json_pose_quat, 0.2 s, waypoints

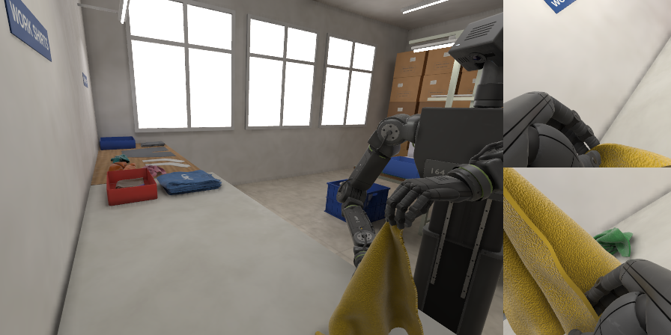R 441 -50 81, 41 88 -24, 91 -42 0, 15, tips 13 27 103, 18 54 105, 3 56 105, -10 54 102, -23 57 92. L 497 -31 313, 33 -30 -90, -66 61 -44, 1, tips 13 -38 101, 18 -51 105, 3 -52 105, -11 -46 102, -23 -47 92. Base. Camera 981 114 514, -63 -74 -24, -77 64 3
{"right": {"position": [0.441, -0.050, 0.081], "rotation": [0.331, -0.665, -0.422, -0.520], "gripper": 0.015, "thumb": [0.013, 0.027, 0.103], "index": [0.018, 0.054, 0.105], "middle": [0.003, 0.056, 0.105], "ring": [-0.010, 0.054, 0.102], "little": [-0.023, 0.057, 0.092]}, "left": {"position": [0.497, -0.031, 0.313], "rotation": [0.093, -0.393, 0.891, -0.207], "gripper": 0.001, "thumb": [0.013, -0.038, 0.101], "index": [0.018, -0.051, 0.105], "middle": [0.003, -0.052, 0.105], "ring": [-0.011, -0.046, 0.102], "little": [-0.023, -0.047, 0.092]}, "base": [0.000, 0.000, 0.000]}

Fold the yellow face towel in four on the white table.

{"right": {"rotation": [0.330, -0.666, -0.422, -0.519], "gripper": 0.010, "thumb": [0.013, 0.029, 0.104], "index": [0.018, 0.053, 0.105], "middle": [0.003, 0.054, 0.105], "ring": [-0.010, 0.052, 0.102], "little": [-0.023, 0.054, 0.092]}, "left": {"gripper": 0.000, "thumb": [0.015, -0.048, 0.097], "index": [0.017, -0.041, 0.101], "middle": [0.004, -0.047, 0.103]}}
